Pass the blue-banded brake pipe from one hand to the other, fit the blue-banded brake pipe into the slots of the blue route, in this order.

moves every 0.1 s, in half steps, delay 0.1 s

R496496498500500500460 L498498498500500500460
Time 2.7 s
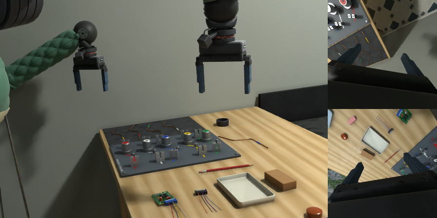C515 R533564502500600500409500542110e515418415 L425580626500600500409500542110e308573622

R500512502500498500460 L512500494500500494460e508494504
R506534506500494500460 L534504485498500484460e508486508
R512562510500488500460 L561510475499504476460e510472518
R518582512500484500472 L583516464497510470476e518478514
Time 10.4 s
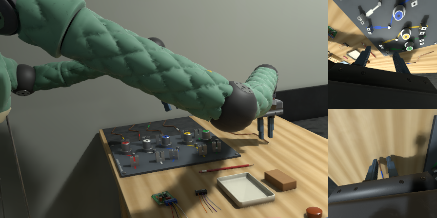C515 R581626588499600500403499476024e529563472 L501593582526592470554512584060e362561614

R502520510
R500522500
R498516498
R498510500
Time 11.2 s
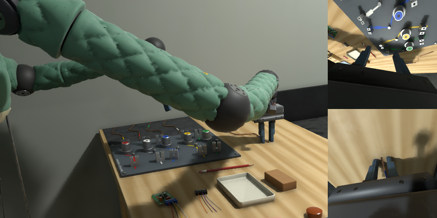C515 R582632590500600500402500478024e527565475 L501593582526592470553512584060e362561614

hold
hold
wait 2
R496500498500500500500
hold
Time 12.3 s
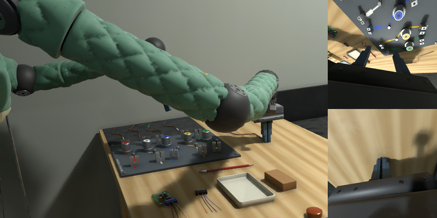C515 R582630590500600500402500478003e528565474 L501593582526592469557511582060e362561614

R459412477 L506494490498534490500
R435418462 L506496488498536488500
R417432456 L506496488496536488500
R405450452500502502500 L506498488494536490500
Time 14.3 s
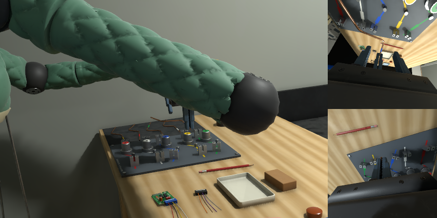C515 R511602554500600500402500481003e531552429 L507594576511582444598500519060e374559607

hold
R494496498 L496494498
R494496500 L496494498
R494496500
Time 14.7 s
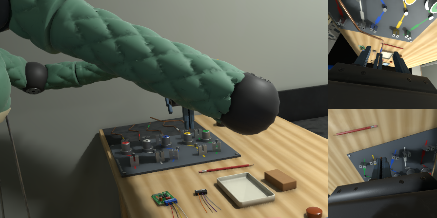C515 R511602553500600500402500481003e531552429 L507594576511582444598500519060e374559607

L496496500
hold
hold
L498512486500500498462
L501530474500498500500
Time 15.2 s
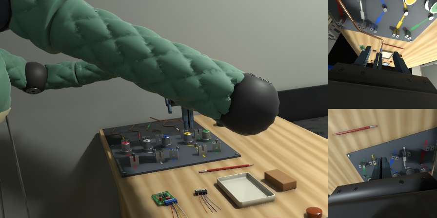C515 R511602554500600500402500481003e531552429 L506594576511582444598500519060e373560607

L501540468e517514476
L503538472e517510478
L500526480
L498512490
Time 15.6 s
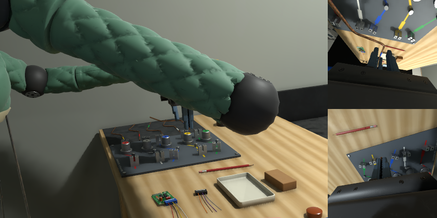C515 R511602554500600500402500481003e531552429 L507602571511582444598501520022e374563604

L498502496
hold
hold
L496496500500500498478
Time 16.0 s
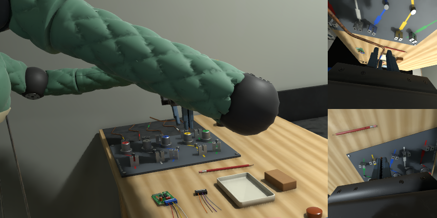C515 R511602554500600500402500481003e531552429 L507603570511582444598500520022e374563604

hold
L496496500500500500500
L498496498
hold
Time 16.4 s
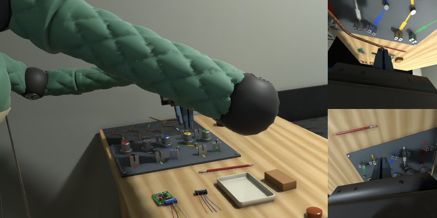C515 R511602554500600500402500480003e531552429 L507603570511582444598500520003e374564604

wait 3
L498496498
hold
hold
R498496500500500500527
hold
hold
R496498498
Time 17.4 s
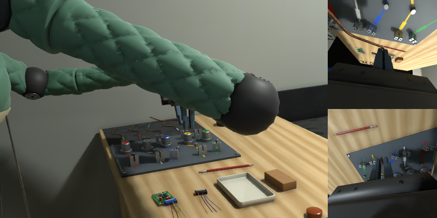C515 R511602554500600500402500481030e531552429 L508603570511582444598500520003e374563604

hold
hold
R498484498 L496498500500502500500
R498464498 L494502502500504500500
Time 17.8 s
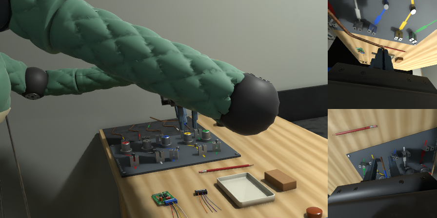C515 R510602553500600500402500481030e531552429 L507603570511582444598500519003e374563604

R498444490 L490508504500512500500
R499434472 L484516508500522500500
R499436448 L482522510500530498500
R500446430 L480526510500532498500
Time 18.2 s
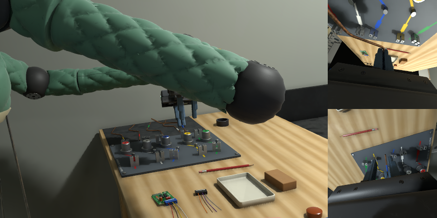C515 R511590548500600500402500481030e534542424 L505607571503582442600500506003e376563603

R500458430 L478530509502534500500
R501468440 L478536511502534500500
R499478460 L482542512500528500500
L486542510500520500500
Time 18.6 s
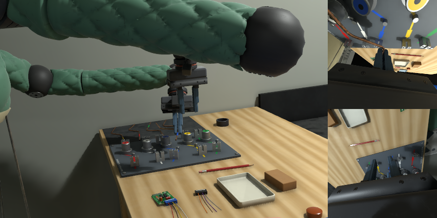C515 R511584536500600500402500480030e537517414 L501615574490582443599500483003e380562600

L490530506502512500500
L494512502502506500500
hold
L496496498
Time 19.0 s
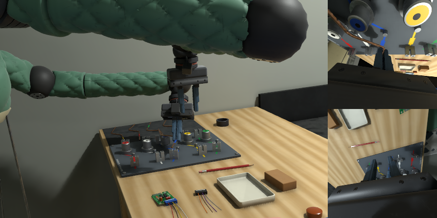C515 R511584536500600500402500481030e538516413 L501620575487582444597500477003e381562599

hold
L496500500
L496506500
L496510498500500498500
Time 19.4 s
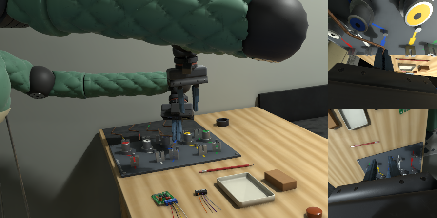C515 R511584536500600500402500481030e537516413 L500620575487582444597500478003e381563599

L496510498
L498512500
L498514500e520494486
L498516498
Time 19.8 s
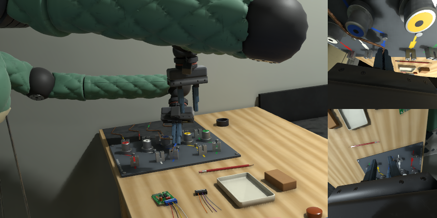C515 R511584536500600500402500481030e537516413 L500623575488582444597499477003e380563598

L496514500
L496514498
R498496498 L496512498
L498510498
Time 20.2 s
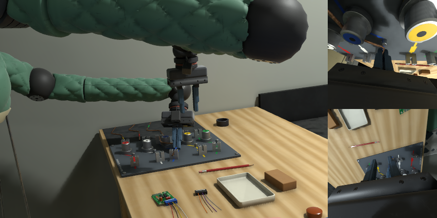C515 R511584536500600500402500481030e537517413 L500627575488582444597499478003e381564597

L498504500
hold
L496498500
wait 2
L496498498500500500511
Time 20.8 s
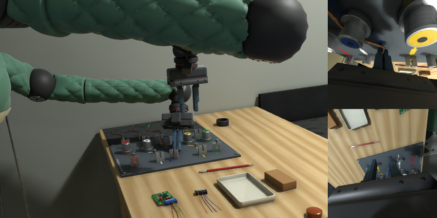C515 R511584536500600500402500481030e537517413 L500628575488582444597499477003e381564597

hold
hold
hold
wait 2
L498488500
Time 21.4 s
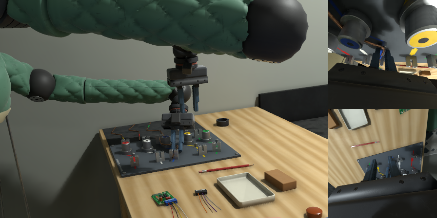C515 R511584536500600500402500481030e538516413 L500628575488582444597499477014e381565597

L498476500
L496454498
L494430496
L486416494500500500536e496474520
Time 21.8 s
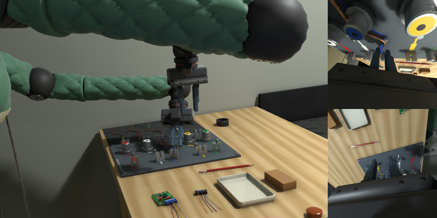C515 R511584536500600500402500481030e538516413 L500622575488582444597499478014e380564598

L472416489e485478528
L460430487500500500500
L460448487
L470466489
